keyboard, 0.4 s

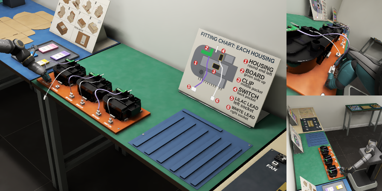R -472 1059 1764, 32 92 21, 64 -4 -77, 16, tips 14 19 90, 14 59 92, 6 36 61. Base. Camera 1079, -1 55 84, 100 1 0

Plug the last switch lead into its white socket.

> a26 r18 s40 x7 thumb 0 6 -1 index 1 -5 -2
